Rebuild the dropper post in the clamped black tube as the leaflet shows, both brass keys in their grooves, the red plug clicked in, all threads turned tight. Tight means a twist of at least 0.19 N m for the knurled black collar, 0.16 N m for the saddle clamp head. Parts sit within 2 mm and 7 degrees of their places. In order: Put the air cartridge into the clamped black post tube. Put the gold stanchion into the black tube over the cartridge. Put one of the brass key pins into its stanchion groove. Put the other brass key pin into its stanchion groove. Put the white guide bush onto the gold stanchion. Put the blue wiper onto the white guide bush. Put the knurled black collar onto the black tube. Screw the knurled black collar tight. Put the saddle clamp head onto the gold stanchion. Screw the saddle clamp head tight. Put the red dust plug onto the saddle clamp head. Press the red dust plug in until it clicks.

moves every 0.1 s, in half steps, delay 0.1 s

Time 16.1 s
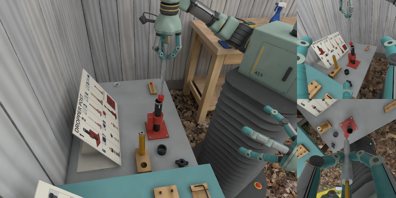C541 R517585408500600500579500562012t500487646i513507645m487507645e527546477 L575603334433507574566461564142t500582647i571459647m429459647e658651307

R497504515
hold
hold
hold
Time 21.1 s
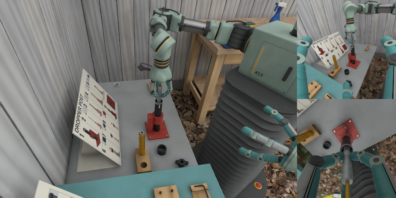C541 R515637413501600500579499562014t500486646i513508645m486508646e519579484 L575603334433507574566461564142t500582647i571459647m429459647e658651307

Rt500496500i503502500m497502500
Rt500487501i511506501m489506501
Rt500486500i511506501m489506501
Rt500489500i509505501m491505501
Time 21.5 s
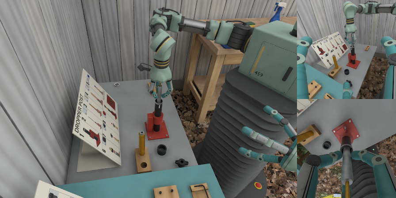C541 R515637413501600500579499562021t500482646i516510645m483510646e519579484 L575603334433507574566461564142t500582647i571459647m429459647e658651307

hold
Rt500498500
hold
R502494501
R502482501i501500500
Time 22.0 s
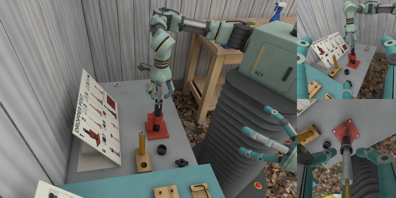C541 R515637413501600500579499562046t500468646i527516646m473515647e519579484 L575603334433507574566461564142t500582647i571459647m429459647e658651307

R502462501
R503432499
R503404499
R503382499
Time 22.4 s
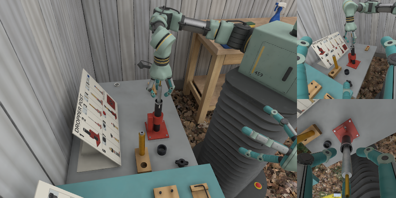C541 R515632414501600500579499562047t500468646i527516647m473516647e519576484 L575603334433507574566461564142t500582647i571459647m429459647e658651307

R501376496499500502500
R491404474493500510500
R480446448488500521500
R467506420483500529500
